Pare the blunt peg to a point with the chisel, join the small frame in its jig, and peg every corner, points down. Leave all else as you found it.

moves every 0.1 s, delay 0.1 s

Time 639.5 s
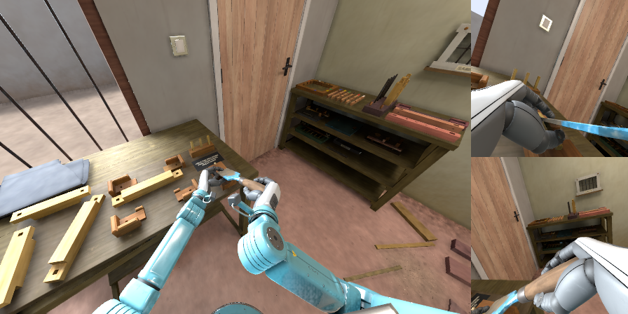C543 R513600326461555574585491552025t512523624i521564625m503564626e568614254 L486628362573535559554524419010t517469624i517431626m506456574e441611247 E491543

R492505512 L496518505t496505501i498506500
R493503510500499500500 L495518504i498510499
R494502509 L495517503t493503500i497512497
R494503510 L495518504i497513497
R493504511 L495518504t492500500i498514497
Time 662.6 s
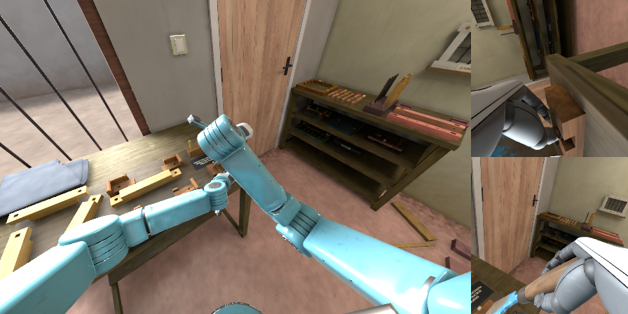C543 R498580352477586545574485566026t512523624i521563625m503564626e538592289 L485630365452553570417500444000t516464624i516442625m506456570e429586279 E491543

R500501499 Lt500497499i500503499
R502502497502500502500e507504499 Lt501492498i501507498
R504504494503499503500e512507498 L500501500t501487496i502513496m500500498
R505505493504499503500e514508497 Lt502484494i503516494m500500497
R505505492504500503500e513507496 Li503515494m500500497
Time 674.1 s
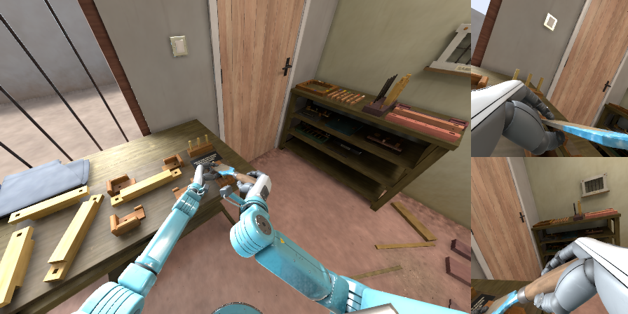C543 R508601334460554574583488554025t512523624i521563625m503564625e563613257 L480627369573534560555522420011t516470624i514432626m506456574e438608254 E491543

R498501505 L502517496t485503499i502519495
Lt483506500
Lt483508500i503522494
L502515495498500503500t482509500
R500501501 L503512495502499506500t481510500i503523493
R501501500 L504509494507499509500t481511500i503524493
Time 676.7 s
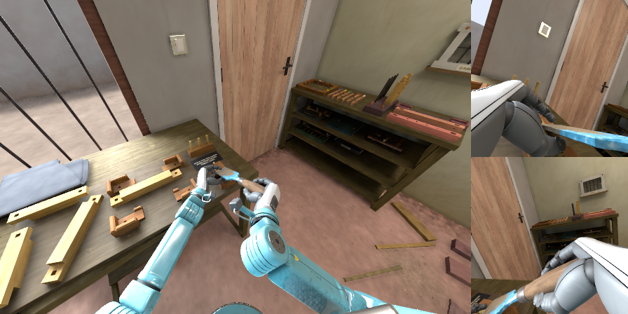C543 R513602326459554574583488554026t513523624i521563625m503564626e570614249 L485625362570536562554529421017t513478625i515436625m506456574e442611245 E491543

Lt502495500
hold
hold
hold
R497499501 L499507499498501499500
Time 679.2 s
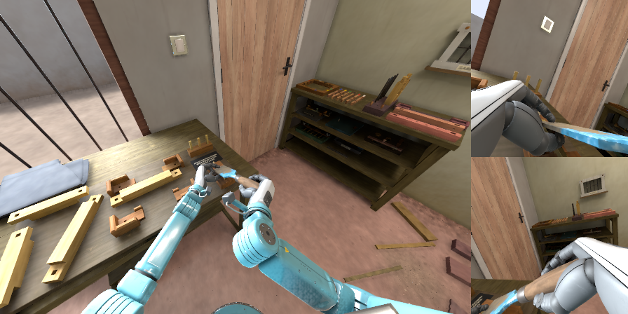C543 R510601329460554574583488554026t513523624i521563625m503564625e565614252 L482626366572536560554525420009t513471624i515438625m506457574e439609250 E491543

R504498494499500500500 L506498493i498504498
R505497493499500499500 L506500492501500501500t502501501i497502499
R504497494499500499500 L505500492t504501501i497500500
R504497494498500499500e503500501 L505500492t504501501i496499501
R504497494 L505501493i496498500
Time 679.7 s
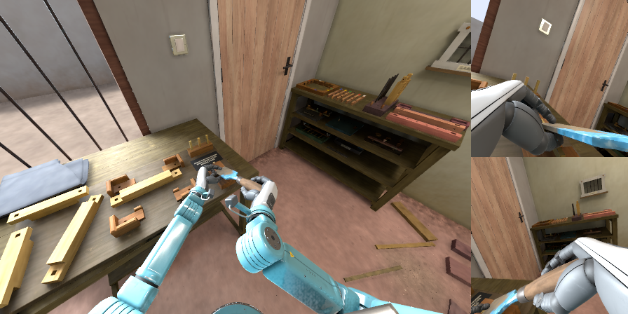C543 R512601327460555573583488554026t513523624i521563625m503564625e567614251 L484625363571536560554527420008t513471624i516440624m506457574e440611247 E491543

R502498498 L502507496499500499500i496498500
R499501503 L499514498497500498500t501500500i497497500
R496502506501500500500 L498519499496500498500i497497500
R495503507 L497524500495500498500
R495504508 L496523501494500499500
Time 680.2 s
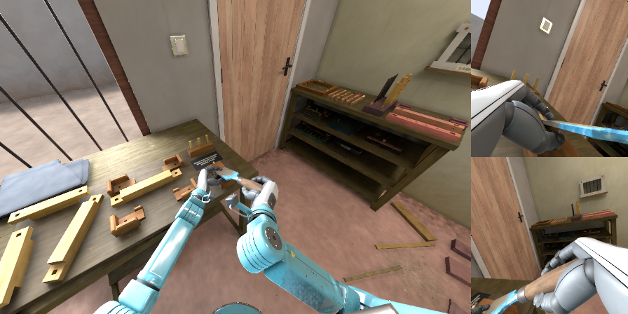C543 R512600327460555573583488554026t512523624i521563625m503564625e567614252 L485626362572534560554525420013t515472625i515432626m506456574e441611246 E491543

R495504509500500501500 L495522502i498505499
R494504510 L495521504i498506499
R494504510 L495521504495499501500t498501500i498508499
R493505511 L495520504i498508499
R494504511501500500500 L496519503t496501500i498510498
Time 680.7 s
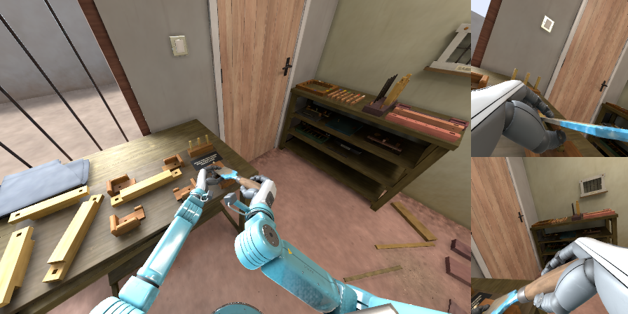C543 R511601329460555574583488554026t512523624i521563625m503564625e566614253 L484627363573534559555524420013t518471624i515428627m506456574e440611248 E491543

R495503508 L496519502t496501500i498512497
R494504510 L496520503t495501500i498513497
R493504511 L495520504i499514496
R493505512500500500500 L495520503t494500499
R492506513 L495520504i499513497
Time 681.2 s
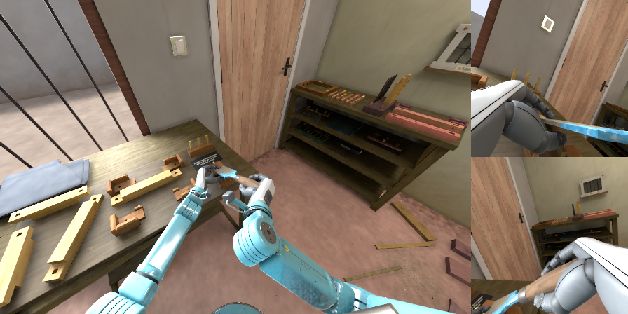C543 R510600330460554574583488554025t512523624i521563625m503564625e565614254 L483627366573534559554524420014t517473625i515432626m506456574e439610250 E491543

R492507513 L495519504t494499499i499513497
R493507510 L495514503496499502500t493498499
R495507507 L497508503497499503500i500512497
R497507505501500500500 L498502502499500503500t493497499
R499506503 L499496501500500502500
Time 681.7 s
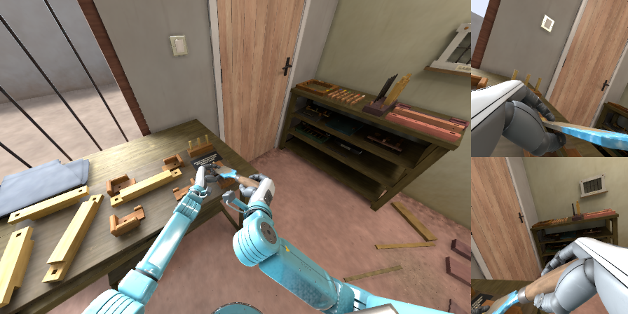C543 R510601329460554574583488554026t512523624i521563625m503564625e565614253 L482626366572536560554524420011t515472624i515436625m506457574e439610250 E491543

R501502498500500500500 L502496497501500502500e497500497
R502499496 L504498494t497499500i499506498
R504498495499500499500e503499501 L505500493t503500501i498502500
R505497494 L506500492t504501501i498501500
R505497494498501498500 L506501492501500500500t504501501i497500500
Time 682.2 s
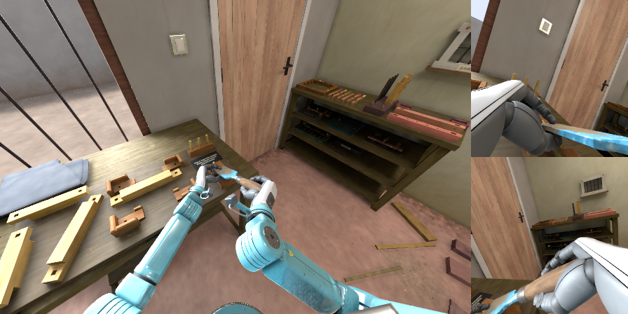C543 R512601327460554573583488554026t512523624i521563625m503564625e567614251 L484625363571536560554526420007t512471624i516441624m506457574e438610248 E491543

R503497494 L504502493i497499500
R500499498 L502507496499500499500i497498500
R498501503500500500500 L500514498497500498500t501500500i497497500
R497502506501500501500 L498520499495500498500i497498500
R496504507 L497525499494500498500i497499500
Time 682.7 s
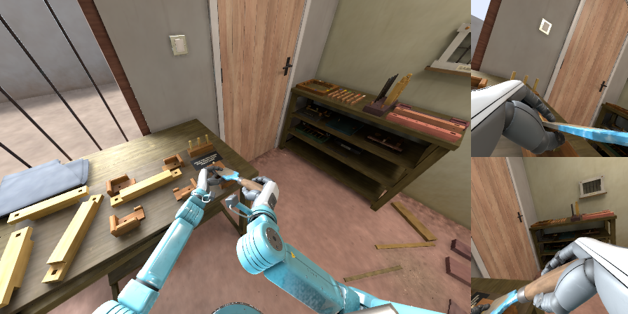C543 R512600326461556573583488554026t512523624i521563625m503564625e567614252 L485626362572534560554526420011t515472625i515435625m506456574e440611246 E491543

R495504508 L496524501
R495504509 L496523502
R494504510 L495522504i497506498
R494504511501500500500 L495521504494499501500
R493505511 L495521504t498501500i498508498
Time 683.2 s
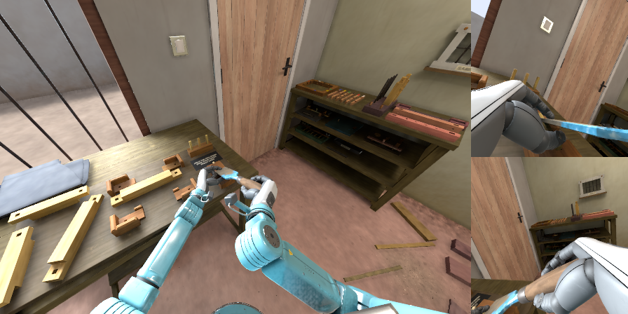C543 R511600328460555574584488554026t512523624i521563625m503564625e566614253 L484627363573533559554524420012t517471625i515431626m506456574e440611248 E491543

R493506512 L494521504
R494504511500500501500 L495521503t497501500i498511498
R495502508 L496520501i498513497
R494503509 L496520502i498515497
R494503510 L495520503t496501499i499516496
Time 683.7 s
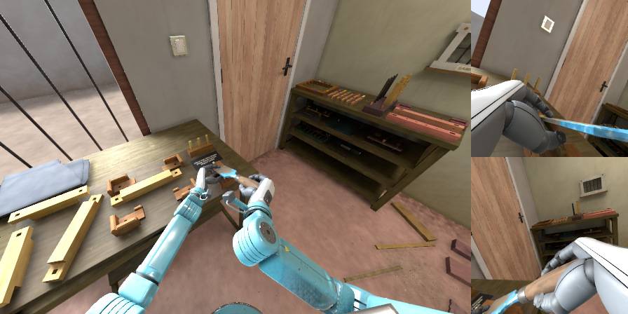C543 R510601330460554574584489554025t512523624i521562625m503564625e565614253 L483627365573533559554524420014t517472625i515428626m506456574e439610250 E491543

R494504511501500500500 L495521504t495500499i499516496
R493505512 L495521504i499516496
hold
L496522501i500514497
Lt495498500i500514497
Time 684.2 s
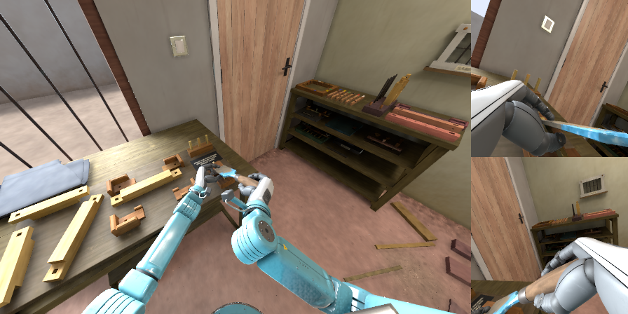C543 R509600331460554574584488553025t511522624i521562625m503564625e564614254 L482627367573533559554524420013t516473624i515434625m506457574e439610252 E491543

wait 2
R493506512 L496522501t495498499
R493506514 L496522501494499501500t495497499
R492507514500499500500 L495522502i500513496
R491507514
R491508515e498498508 L495522502494499501500
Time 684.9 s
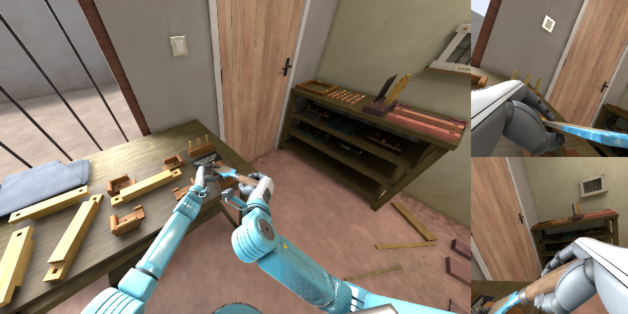C543 R509600331460554574583488554025t511522624i520562625m503564625e564614255 L482627367573533559555524420011t515472624i515435625m506457574e438609252 E491543

R490508515 L495522502
R490509516 L494522503494499501500
R489509516 Li500511497
L494522502494499501500i499510497
Li499509497
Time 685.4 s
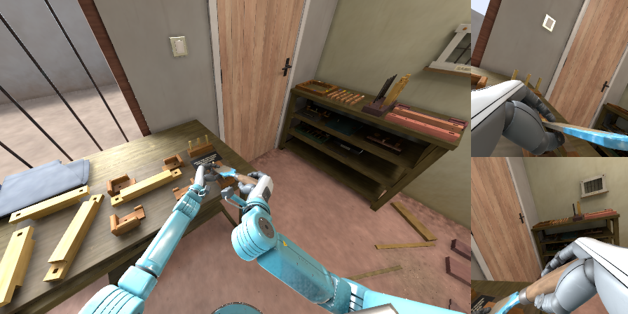C543 R509599332460554574583488554025t510522624i520562625m503564625e563614257 L481627368573533559555523419009t515472624i515437625m506457574e438609253 E491543

Li499508498
Lt497499500
L495522501i499507498
hold
Li500515496
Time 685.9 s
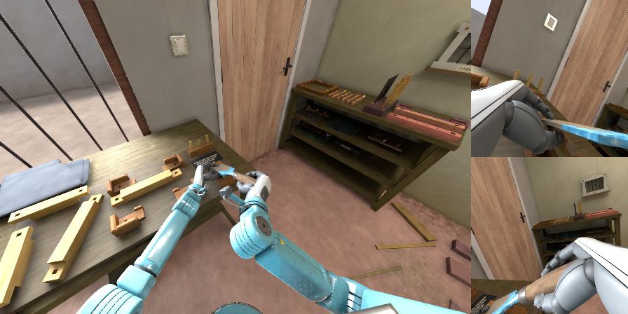C543 R508601333459554574583488555025t511522624i521562625m503564625e564614256 L481627368573534559555522420011t517470624i514430626m506456574e438609252 E491543

Lt491503500i501519495
Lt490504500i502521495
Lt489506500i502523494
Lt488506501i502525494
Lt487507500i503526493
Lt487507500i504527492
L503517495t486508500i504528492
Lt485508500i504529491
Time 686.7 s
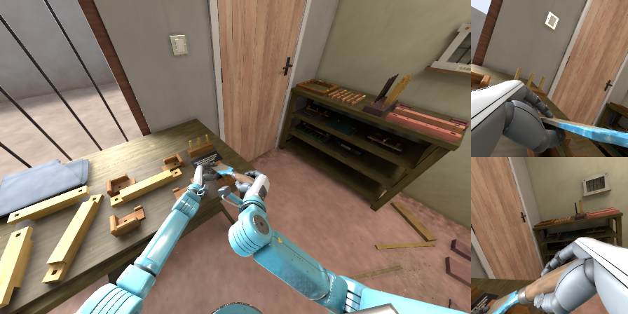C543 R507602334459554574583488555026t511522624i521562625m504564625e563613256 L480628368573534560556521420012t519469624i514428626m506456574e438608252 E491543

L503517494496501501500t484509500i504530491
Li505531490
L504517494t483509500i505531490
L503512495498500503500i505532489
R502500502 L503507496499500504500t482509500i506533489
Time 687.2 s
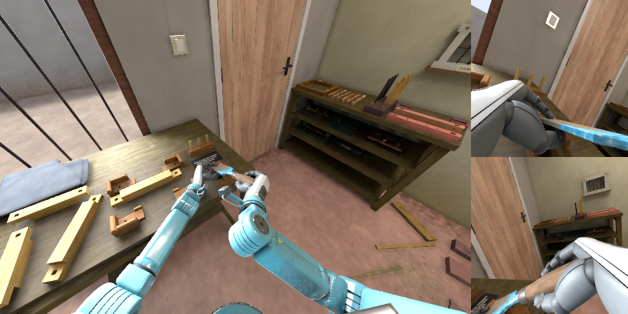C543 R507601334459554574583488555025t512522624i521562625m504564625e563613256 L480627368573534559556521420012t518470624i514430626m506457574e438608253 E491543

R502499501 L502503497500500504500t483509499i506530488
R502499500 L501501498501501504500t485508499
R504499496501501500500 L501500497501501504500i501516492
R507500491502501501500 L502501494501500503500t492505500i502510495
R508500489 L503502491t495503500i500503499
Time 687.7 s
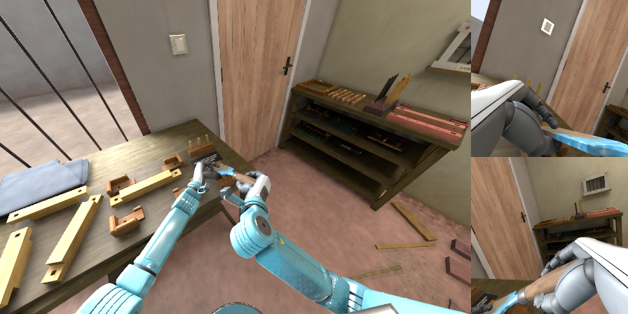C543 R508601333459553574583489555026t512522624i521562625m504564625e564613255 L481624368571535561555527421005t507475624i518454619m506457574e438608252 E491543

R509499488 L504503488t498503500i499498501
R508499489500501499500 L505504488500500501500t501501500i498494503
R508499490 L505504488t503500500i497491503
R507500490499501499500 L505503488500500501500t504500501i496489504
R507500490 L505501489t504500501i496489503
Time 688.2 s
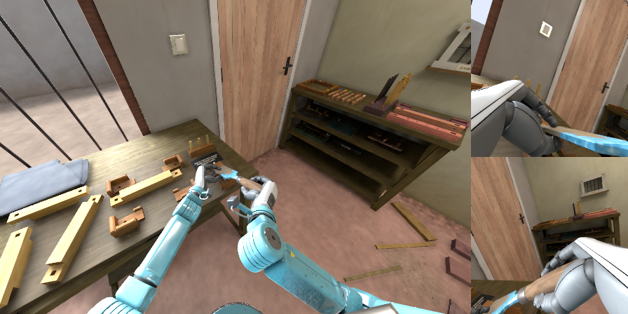C543 R512601328459552575583488554026t512522624i521562625m504564625e568614250 L483624363570536561555528421008t508475624i517447622m506456574e439611247 E491543

R504500493e506499498 L504500493t504499501i497490503
R502500497e504499501 L502500497t505498500i499493502
Lt504497500
hold
hold
R496500497499500499500 L501502501500501500500t501501500i500497500
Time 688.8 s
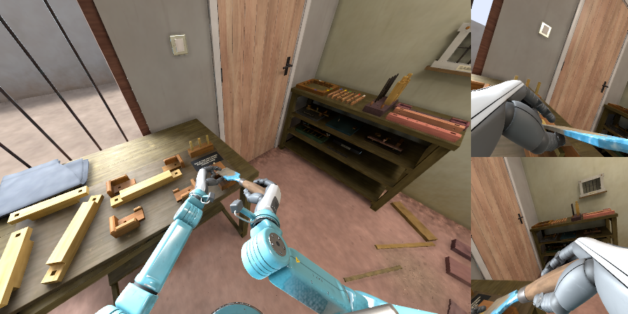C543 R514601325459553574583488554026t513522624i521562625m504564625e570614249 L484624360570536561554529421011t515473625i515436626m506456574e440612244 E491543

R492499495500500498500 L502503501499502499500
R493498497500500498500t502524493 L502504500498501499500
R496498499499500498500 L503504500498500499500
hold
R500500500499499500500
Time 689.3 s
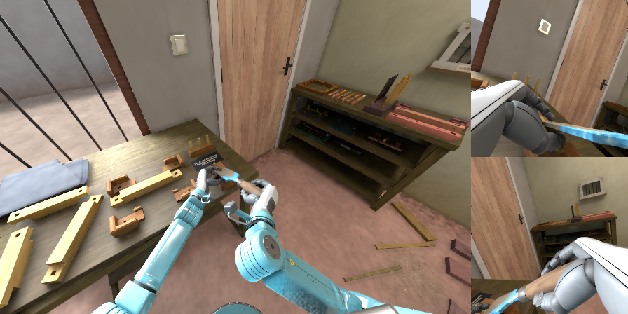C543 R511601324461554575583486554025t513523624i521563625m504564625e567614249 L485626360571537560554526420013t515474625i515433626m506456574e439611245 E491543

hold
Lt500500499
hold
R499500501 L499503500
R497500503 L498508500499500499500i499499499
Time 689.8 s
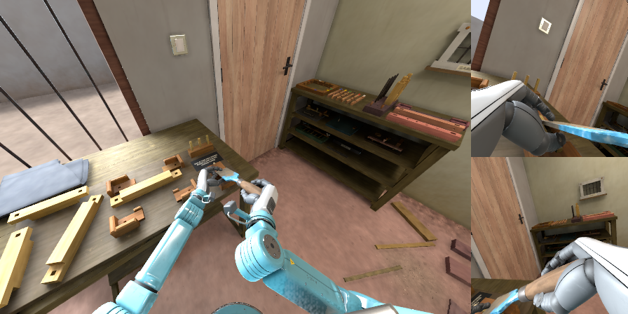C543 R511601324461554574583486554025t513523624i521563625m504565626e567614249 L485626360571536560554526420013t515473624i515433626m506456574e440611245 E491543

R496500506 L498512500498500499500
R495501507 L497516500497500499500
R494502508 L496518501t498502501
R494503509 L495517503i498503500
R493504510 L494517505t496503501i498504500
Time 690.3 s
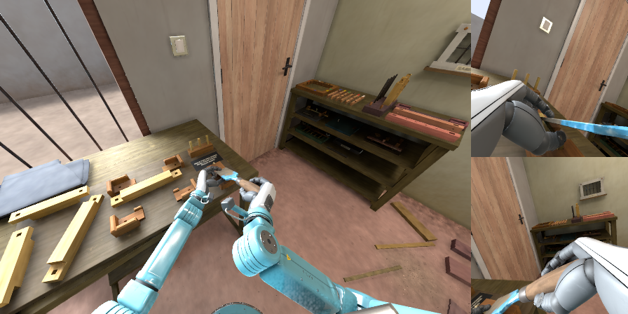C543 R510601327461554574583486554025t512523624i521563625m503565625e565614252 L484627362573534559554525420014t518472624i516428625m506456574e440611246 E491543

R494503509 L495516504i498507499
R495502507 L495516503t493503500i498509499
R495503508500499500500 L495516504i498510499
R494503510t502523493m501490496 L494516505t492503500i498510499
R494504511 L494517505t491502500i497509499
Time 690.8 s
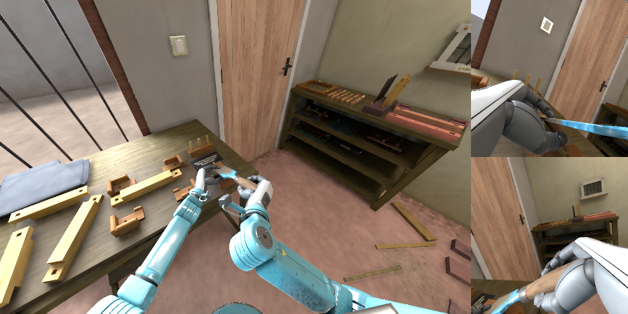C543 R509601329461554575583486554025t512523624i521563625m503564625e564614253 L483627364573534560554526420015t518474625i516430626m506456574e439611249 E491543

R492505512500499501500t505524494m501491497 L494517505i498508498
R491506513 L494518505t491501499
R493506511 L495515505i498506498
R498503503 L498509501497500502500t490501499
R501503499e505500500 L500504500i499510498
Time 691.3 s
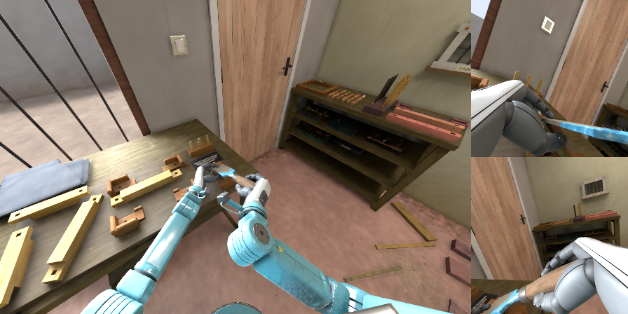C543 R507601330460553575583486554025t512523624i521563625m504564626e563614253 L481627366573534559554525420015t517474624i515430626m506456574e438610250 E491543

R503501497e506500499 L501499500499499502500
R504499495e505500498 L502497498t492501500i500509498
R504498493499500499500 L504498495500500502500
R504497493498500499500 L504500493i499502499
R504497494 L504501492t497501500i499495501
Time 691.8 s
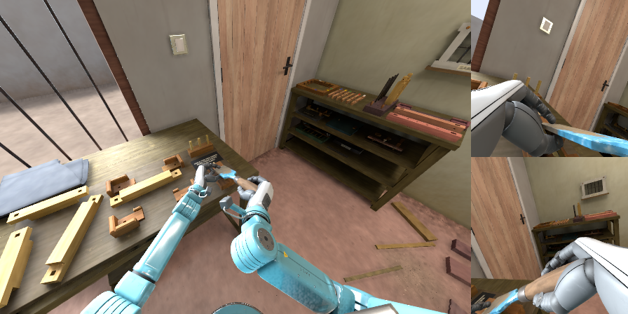C543 R509601327460554574583486554026t513523625i521563625m504564626e565614252 L483625364572536560554526420010t510473624i516440624m506457574e438610249 E491543

R505497494498500499500 L505502492501500501500t499502500i499493501
R505496493 L506502491t500502500
L503505493t501502501
R499500501 L501510496499500499500t501502501
R497502505 L499514499498500499500t501503501
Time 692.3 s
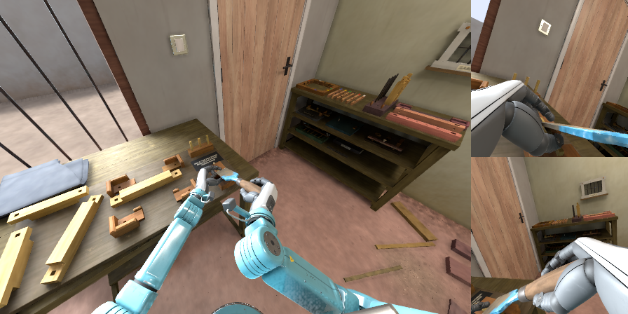C543 R511600325461555573583487555026t513523625i521563625m504564626e566614250 L484626361571536560554527420012t513472624i515434625m506456574e439611245 E491543

R496503506501500500500 L499518499497500499500
R495504507501500501500 L498519501496500499500i500501500
R495504509 L497518502t496507500i499502500
R494504510 L496517504t495508501
R494503511 L496516505t494509501i498505500
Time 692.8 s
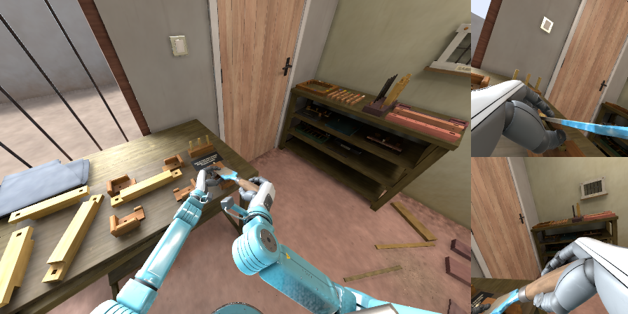C543 R510601327461554574583486554025t512523624i521563625m504564626e565614252 L484627362573534559554525419014t519471624i517427626m506456574e440611247 E491543

R494503509 L496516504t492507500i498507499
R494504511 L496516505i498507499
R493505512501500501500 L495517506t491505500
R492506513 L495517507t490503500i498506499
R492506513 L494517507t489501500
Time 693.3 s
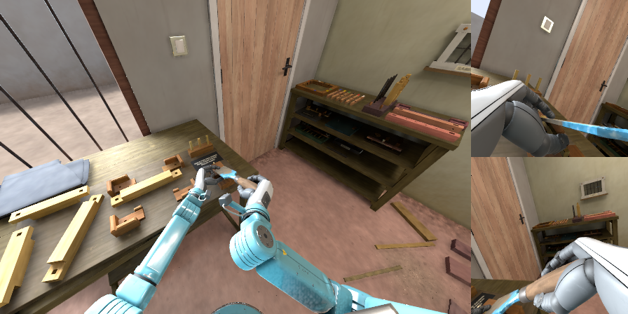C543 R508600329461554575583486554025t512523624i521562625m504564626e563614253 L482627364573534559554525419019t519478624i516431626m506456574e438610249 E491543

R492505513 L495517506t488499500i498507499
R494505510e500499506 L496514505497499502500t487497499i498507498
R497505505 L497509504498499503500t486496499i498508498
R500504502 L499504503t486494498i498509498
R501503500 L499499502499499503500t486492498i499508498
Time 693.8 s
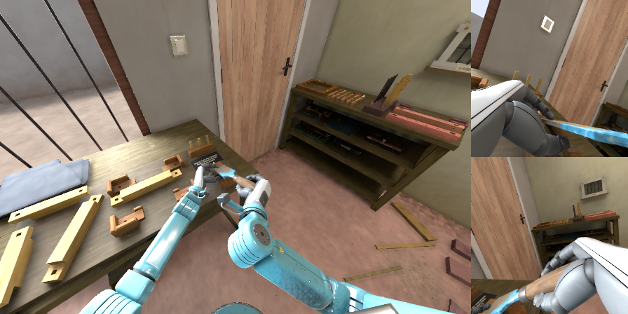C543 R508601330460553575583487554025t512523624i521562625m504564626e563614254 L481626366573535559554525419021t518480625i515432626m506457574e437610250 E491543

R502502498 L500498500t487491497
R503499495 L502499497501500502500t489493498e499501497
R504497494499500499500 L503501494t493495498i499498500e501502494
R504496493498500499500 L504502492t496499499i500495501e503503492
R505497493498500499500 L505502492501500501500t498502500e505503491
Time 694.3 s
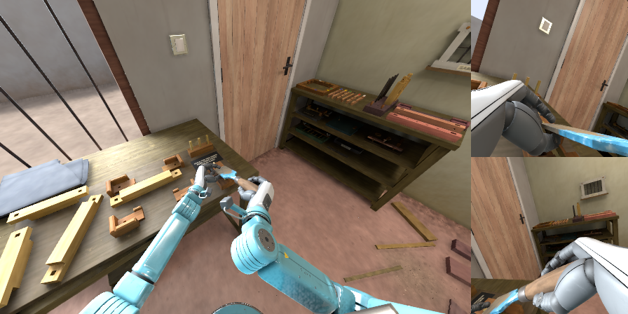C543 R509601327461554574583486554026t513523625i521563625m504564626e565614251 L483625364572536559553526420007t508468623i515437624m506457574e437610249 E491543

R505497493 L505502492t500504501e505503492
R503498496499500499500 L504504493t501506502e504502493
R499500501 L501510496499500500500t502507502
R497501504501500500500 L500515498497500499500t502508502
R496503506501500501500 L499518499496500498500t500510502
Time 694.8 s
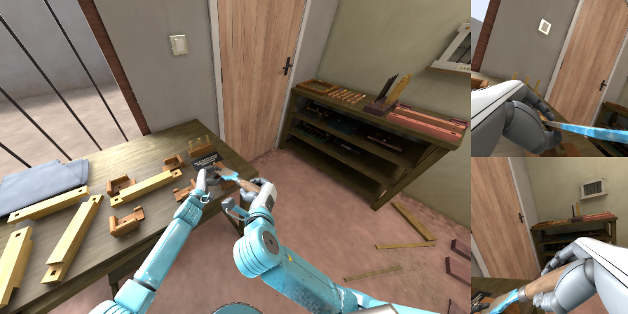C543 R511600325461556574583486554025t513523625i521563625m504564626e566614251 L484626361572536560553527420007t514467623i516433625m506456574e439611246 E491543

R496504507 L499519500t498511502i499500500
R495503509 L498518502t497512502
R495503509 L496517503t495511501
R494504510 L496516505t494511501i498504499
R493505511501499501500 L496516505t493511501
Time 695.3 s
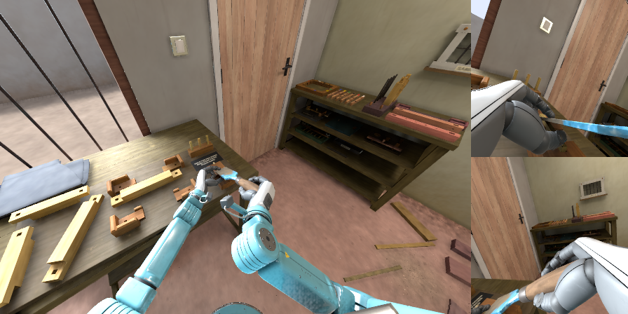C543 R510600327461555574583486554025t512523624i521562625m504564626e564614252 L483628363573534559553525419013t519472624i517431626m506456574e439611248 E491543

R492505512 L495516506t491509501i498504500
R493505511 L496516505t489506500i497506499
R493505513 L495516506t488505500
R492505513 L495517506t487502500i497506499
R492506513501500501500 L495518506t487499499
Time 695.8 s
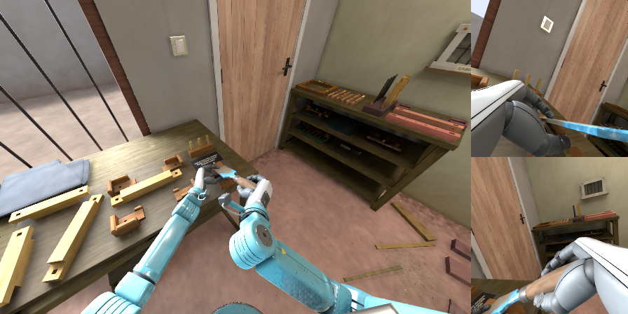C543 R508601329460554574583486554025t512523624i521562625m504564626e564614253 L482627365574534559553525419022t520481625i515430626m506456574e437610250 E491543

R493505512 L496518505t486497499
Lt485495498i499508498
R495504509 L497518502t484494498i499509498
Lt484492498
Lt483491497i499510498
L497518502t483489497i500511498
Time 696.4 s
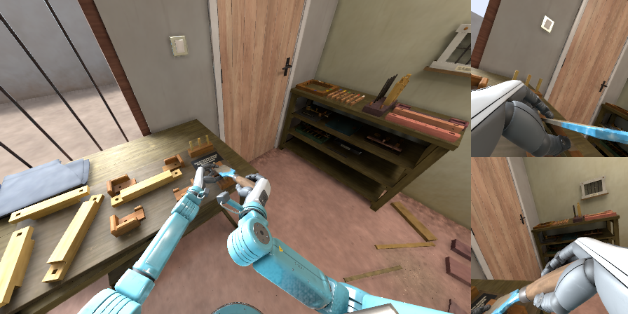C543 R507601331460553575583486554025t512523624i521562625m504564625e563614254 L481627366574533559553524419023t519481625i514430626m506457574e437609251 E491543

R498505506 L498514502497498503500t482489496
R500504503500499500500 L499509502498498503500t483491496i500511497
R501504501e507500500 L499505502499499503500t483490496i500512497
R502503499 L499502502i501511498
R503501497 L501502499500499503500
